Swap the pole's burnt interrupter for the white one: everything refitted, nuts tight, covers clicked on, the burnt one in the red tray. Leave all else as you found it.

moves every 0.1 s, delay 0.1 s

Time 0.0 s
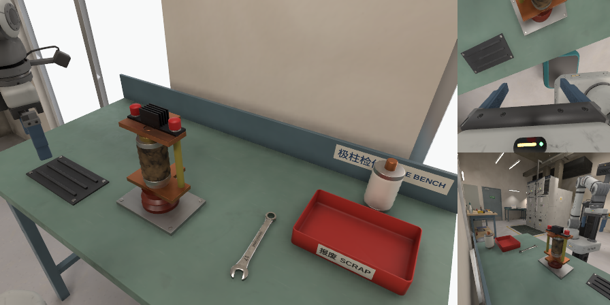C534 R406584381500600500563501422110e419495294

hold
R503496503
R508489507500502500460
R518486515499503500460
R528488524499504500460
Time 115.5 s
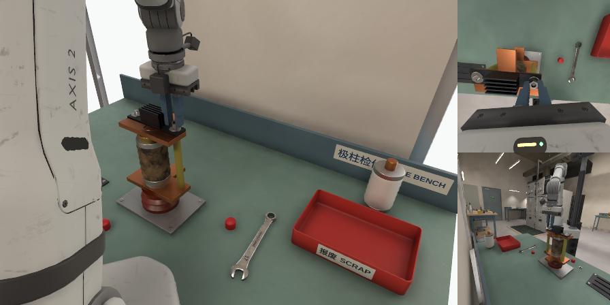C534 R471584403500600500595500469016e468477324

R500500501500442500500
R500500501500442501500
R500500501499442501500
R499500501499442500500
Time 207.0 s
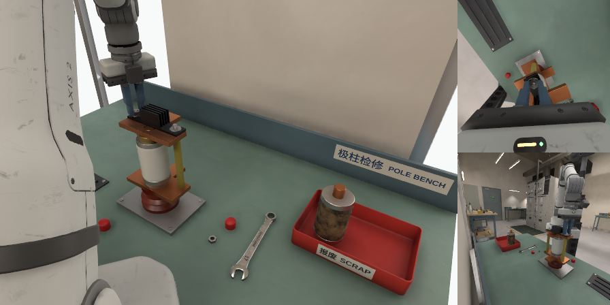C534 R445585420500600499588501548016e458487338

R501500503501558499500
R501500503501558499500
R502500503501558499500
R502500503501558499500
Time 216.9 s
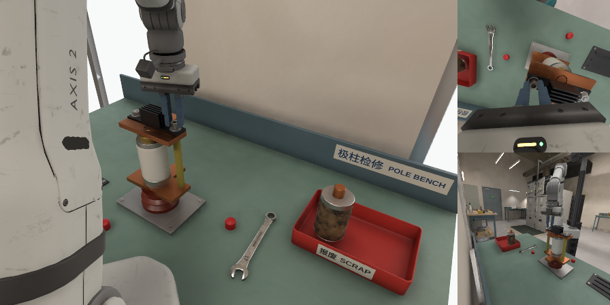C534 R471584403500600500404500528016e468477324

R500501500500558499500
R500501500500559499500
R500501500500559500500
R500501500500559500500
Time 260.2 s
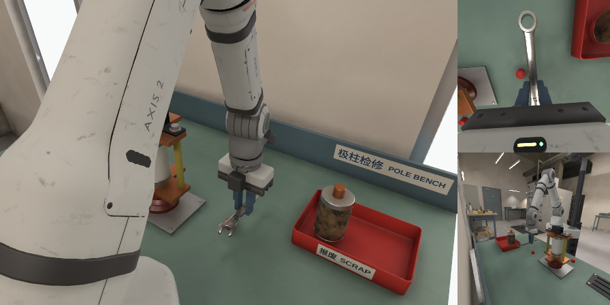C534 R509626384500600500582500443018e492490338

R496454532500507500500
R496453531500507500500
R495453531500507500500
R492454531500507500500
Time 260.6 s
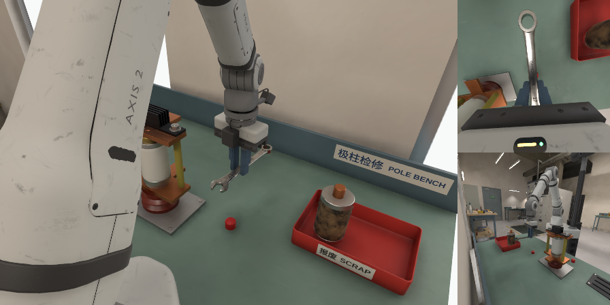C534 R507607396500600500576500435018e486485333

R488456532500507500500
R483459533501507500500
R477463535501507500500
R472469535500507500500
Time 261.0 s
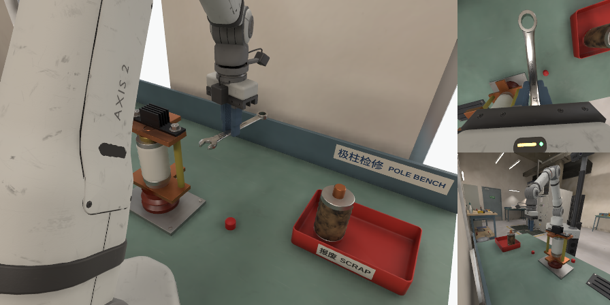C534 R501590409500600500569500428018e482483332

R472479531500506500500
R475491526500504500500
R485503515500503500500
R493510506
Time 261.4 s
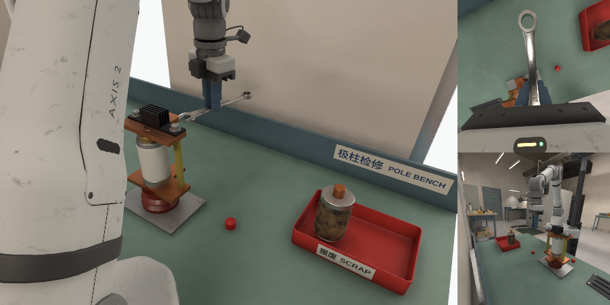C534 R490583421500600499564500423018e477486337

R497509498
R496503494
R497499495
hold
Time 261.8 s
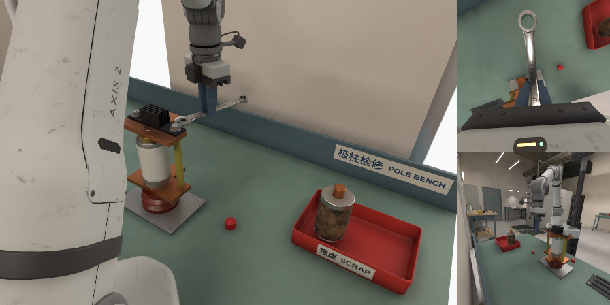C534 R488586420500600500563500422018e476487338

hold
hold
hold
R499499498
R498499497
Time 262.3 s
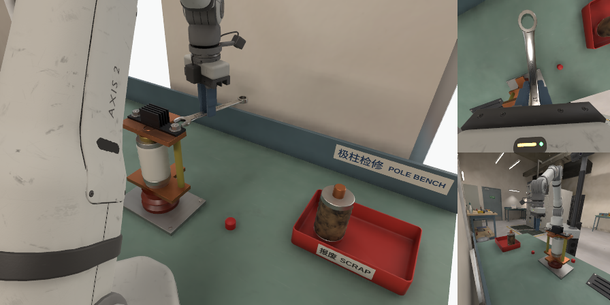C534 R488586420500600500563500422018e476486338

R497499497
R497499498
R498499497500499500500
R498499497
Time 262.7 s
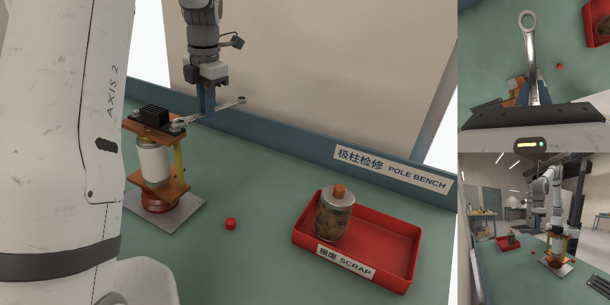C534 R487586419500600500563500422018e475486337

R498499497
R497499496
R497499496
R497499496
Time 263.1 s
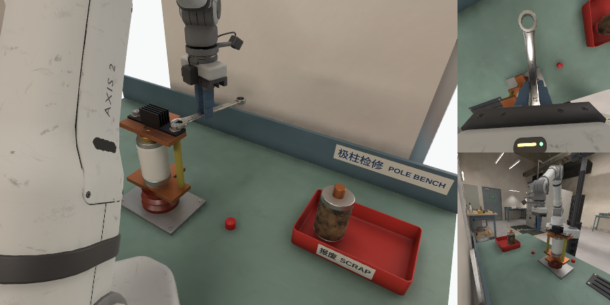C534 R487585418500600500563500422018e475485336

hold
hold
hold
R498500497
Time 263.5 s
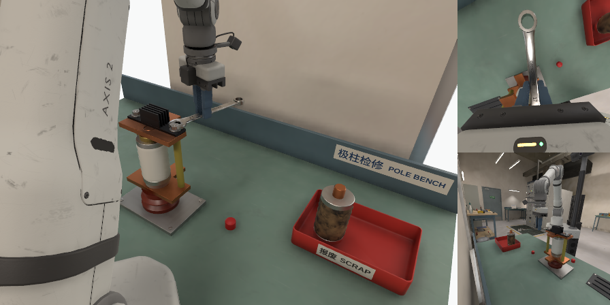C534 R486585417500600500563500422018e475484335

R497500494500501500500
R500499491500508500500
R505499490500515500500
R506499487500520500500
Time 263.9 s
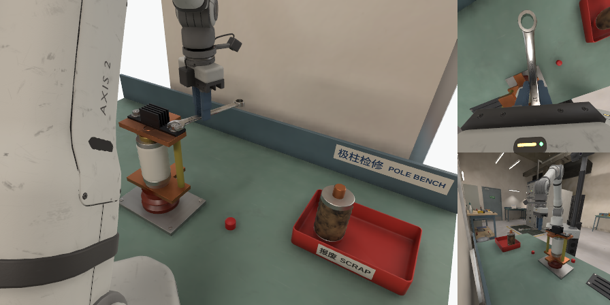C534 R486586415500600500558500418018e474483334

R506499485499521500500
R505499485499521500500
R504499484499521500500
R502498484499521500500
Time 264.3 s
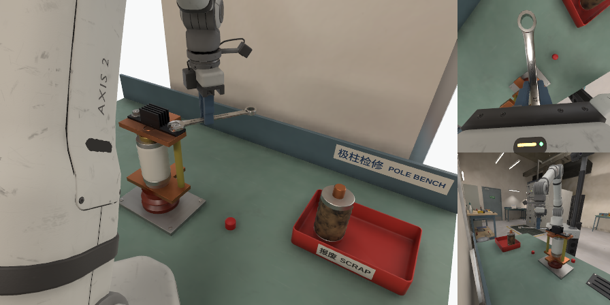C534 R489586410500600501532501405018e475481331

R501499484499521500500
R500499484499520501500
R499499483499520501500
R498498483499521501500
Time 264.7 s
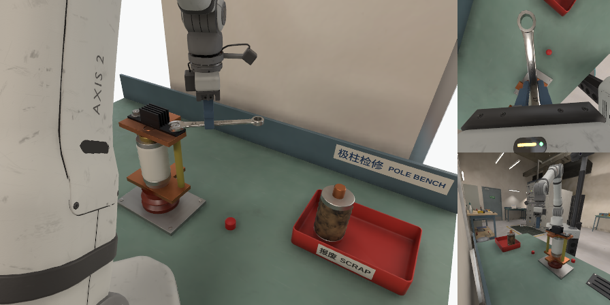C534 R490586405500600501505501400018e476479327

R497498483499521500500
R495498483499520500500
R494499483499520501500
R493499484499520501500
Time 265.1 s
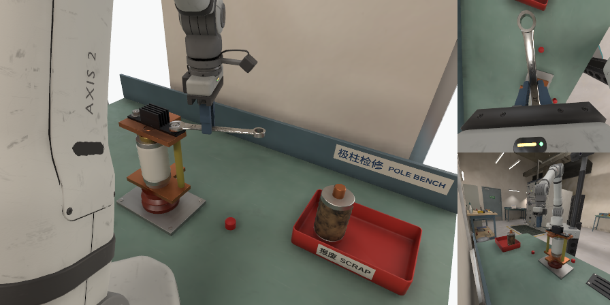C534 R490586400501600501476501403018e475477323

R492499484499520501500
R491499484499520501500
R490499485499520501500
R489498485499519501500
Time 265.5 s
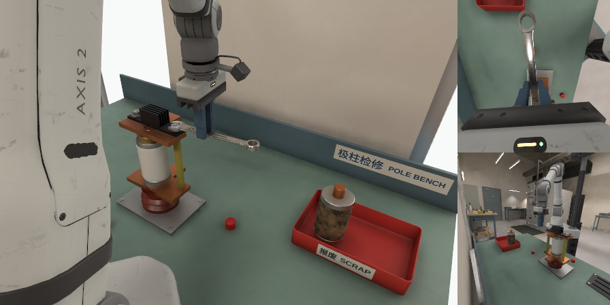C534 R488586395501600501450501414018e474475319

R488498486500519501500
R486499486500520501500
R485499487499520501500
R485499488499519501500
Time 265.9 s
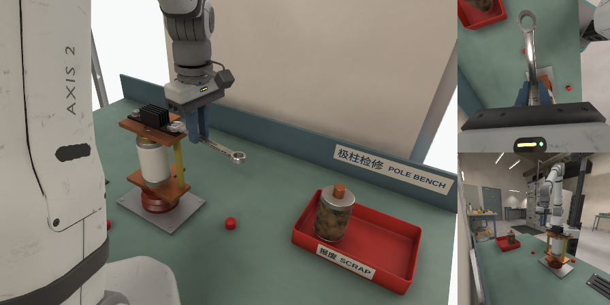C534 R485586390501600501428502431018e473473315

R485499490499517502500
R487499492499511502500
R491499495499505502500
hold
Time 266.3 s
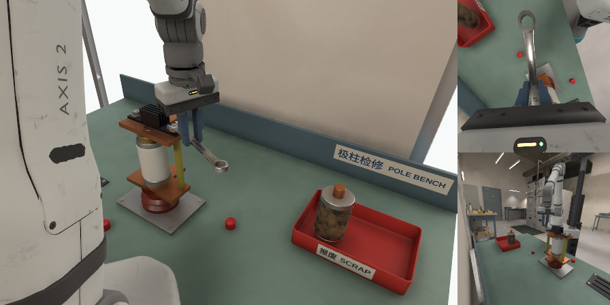C534 R482586388501600501415502447018e471472313

hold
R490499495499507501500
R486499493499513501500
R487499494500511502500
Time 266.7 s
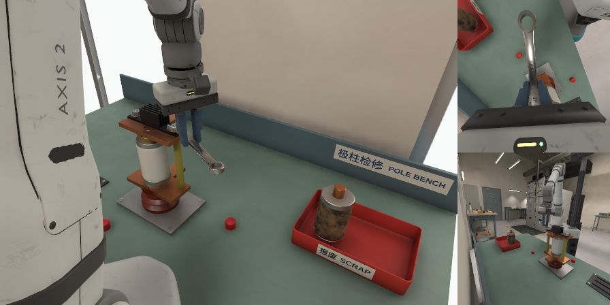C534 R481586387502600500412502453018e471472313

R491499497500504502500
hold
hold
R489499496499506501500
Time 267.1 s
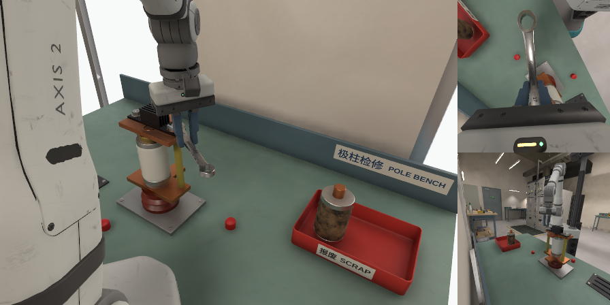C534 R480586386501600501409502459018e470471312

R486499495499512501500
R487499496500511502500
R490499497
hold
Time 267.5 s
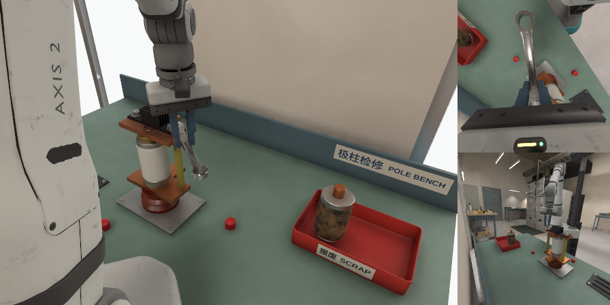C534 R478586386502600501405502468018e470471311

R490499497499502502500
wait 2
R493499498499498502500
R496499499499494502500
R499499500499493502500
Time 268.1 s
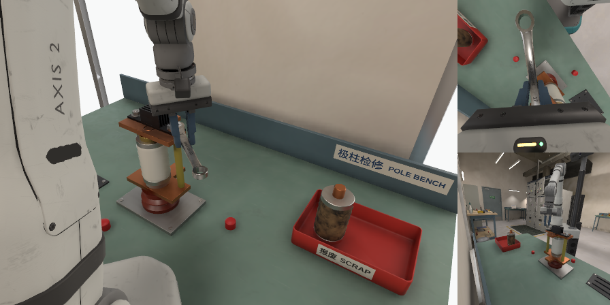C534 R478586386502600501406502467018e470471311

R501499500499493502500
R505499495
R509499489500496501500
R510499486
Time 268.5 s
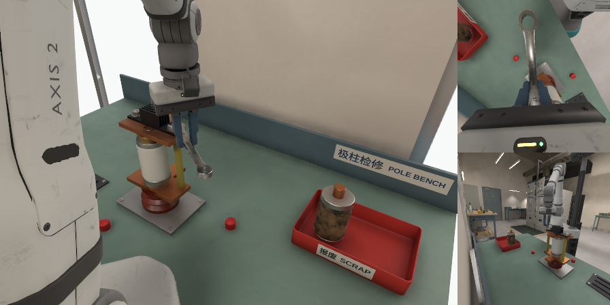C534 R480586385500600500408500460018e471471312

R507498488500497500500
R502492494499490500500
R499485500500481500500
R494483504500469500500
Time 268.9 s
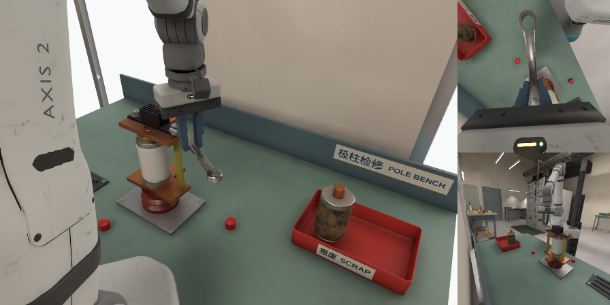C534 R483584381500600500412500453018e471470308

R489486506500460500500
R486488507500457500500
R485489507500456501500
R484491506499456501500
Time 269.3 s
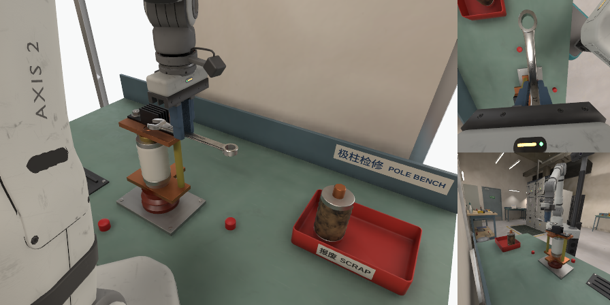C534 R478578384500600500449500414018e470469306

R484493506500456500500
R483494505500456500500
R482494504500456500500
R482495504500456500500
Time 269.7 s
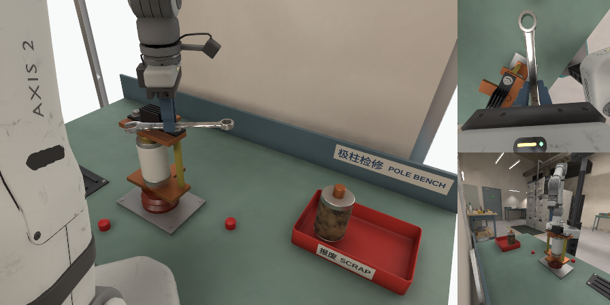C534 R471576386500600500509500400018e468469306

R482496504500456501500
R482497503500456501500
R482497502500456500500
R481498501500456500500
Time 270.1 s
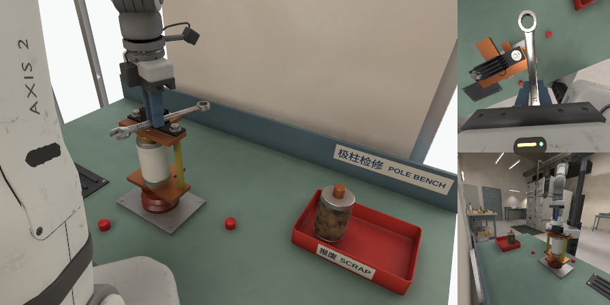C534 R464574387500600500565500424018e466469306

R481498501499456500500
R481499502499456500500
R482500502500456500500
R482500502500456501500
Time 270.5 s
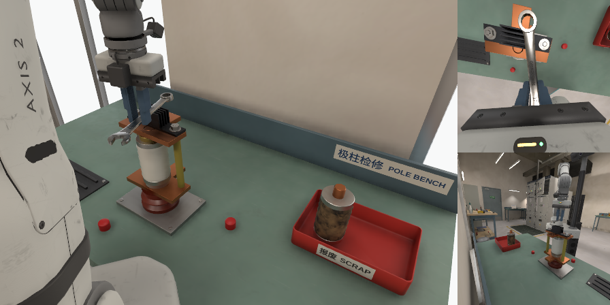C534 R456574387500600500597500476018e464469307

R482501502500457501500
R481501503500456500500
R481502503500456500500
R482502503500456500500
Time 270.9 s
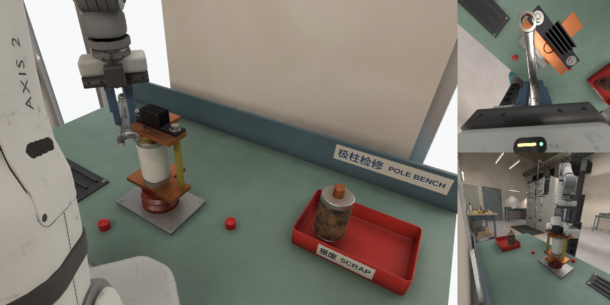C534 R449574388500600500593500536018e462470308

R483503504500456501500
R482503505500456501500
R483503506500456500500
R483504508500456500500
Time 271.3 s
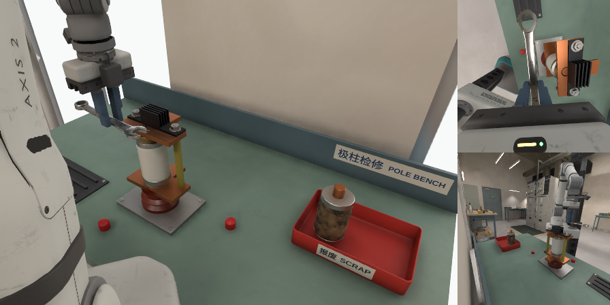C534 R441576390500600500555500583018e459471311

R485504509500456500500
R486505511500456501500
R487505512500456501500
R488506513500456500500
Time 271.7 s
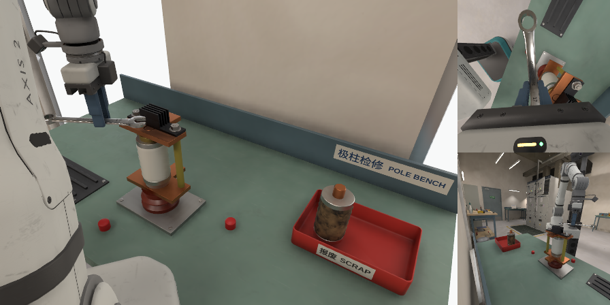C534 R435578393500600500497500600018e456473315

R490507513500456500500
R492509513500456500500
R494511511500459501500
R496513507501471501500
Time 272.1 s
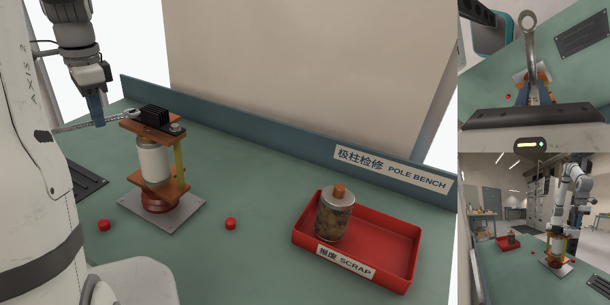C534 R431581399500600500440501580018e454476321

R499513503501485500500
R502509503500495500500
R503503505
R503500505
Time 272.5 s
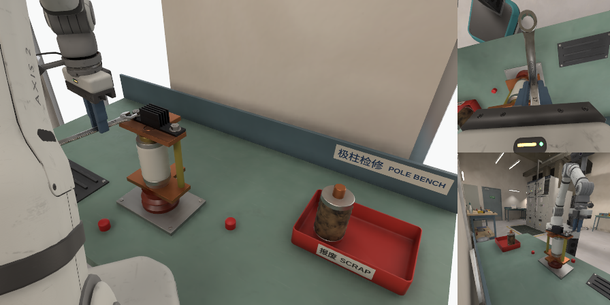C534 R431586401500600500425500566018e452478324

R501499502500500500500
R500499500
hold
hold
R500499500500499500500
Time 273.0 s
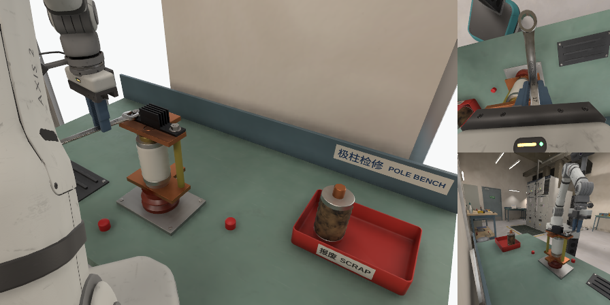C534 R431586401500600500425500566018e453479325

R501499501
R501499502
R501499503
R502500503
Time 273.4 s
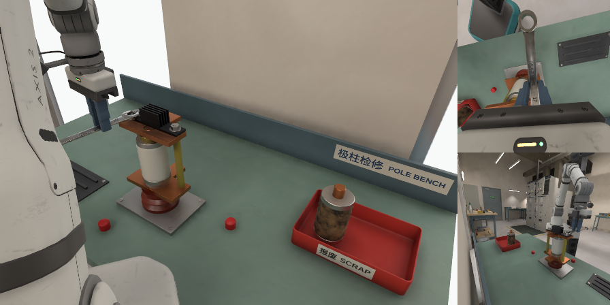C534 R431585402500600500424500565018e453479325

R502500503
R502499503
R502499503
R502500504
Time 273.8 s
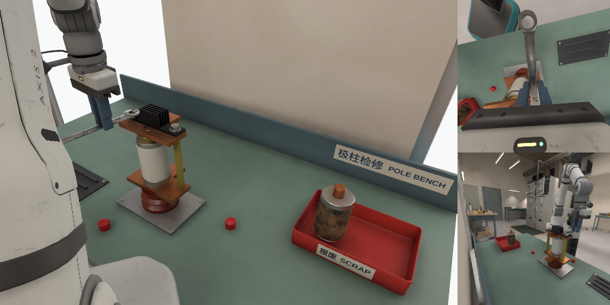C534 R432585403500600500424500565018e453479326

R502500504
hold
hold
hold
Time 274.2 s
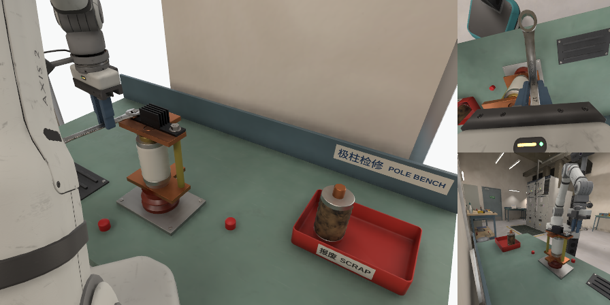C534 R433586404500600500424500565018e453480327

R502499503
R503499506500501500500
R499499508500508500500
R494500509500515500500
R492500512501520500500
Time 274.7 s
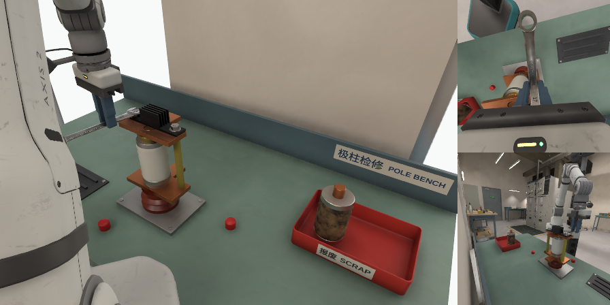C534 R433585406500600500427500568018e453481328

R491500514501522500500
R492500515501522500500
R493500516501521500500
R494500516502522500500
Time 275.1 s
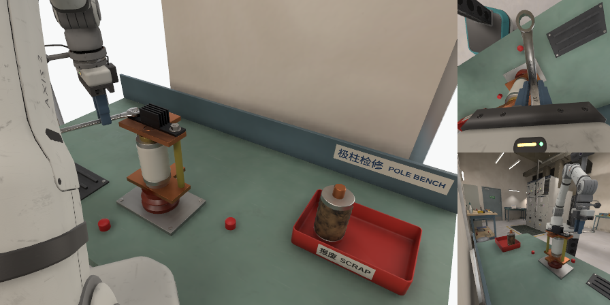C534 R430585409500600499448501585018e451483332

R494500517502522500500
R496500518502522500500
R497500518502522500500
R498500519502522500500
